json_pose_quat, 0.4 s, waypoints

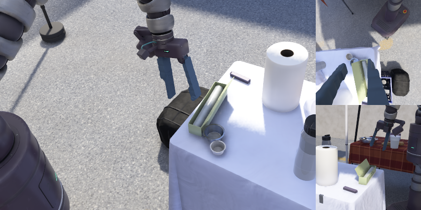R 540 215 181, 0 -26 -97, -76 63 -17, 75. Camera 459 -636 968, 2 72 -70, 98 -16 -13
{"arm": {"position": [0.540, 0.215, 0.181], "rotation": [0.053, 0.414, -0.901, 0.120], "gripper": 0.075}}

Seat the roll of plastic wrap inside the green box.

{"arm": {"position": [0.538, 0.216, 0.185], "rotation": [0.058, 0.413, -0.901, 0.122]}}
